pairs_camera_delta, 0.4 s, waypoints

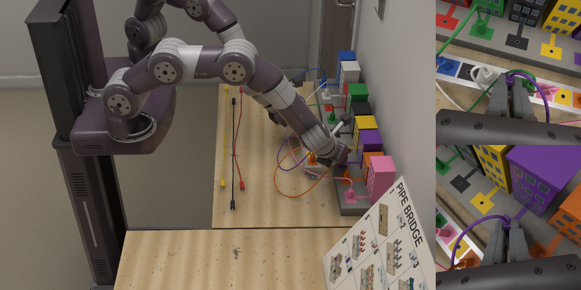R 347 38 1560, 48 27 84, 75 36 -55, 11. L 263 -53 1687, 69 55 47, 6 60 -80, 11. Base. Camera 1049, -5 -79 -61

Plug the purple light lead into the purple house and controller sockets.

R: position x=+0 y=+11 z=+10 rotation rx=+0.2 ry=-0.4 rz=+0.7 grip=-11 | L: position x=+0 y=+11 z=+9 rotation rx=-0.1 ry=-0.2 rz=+0.4 grip=-11 | base forward=+0 left=+0 turn_left=+0.0
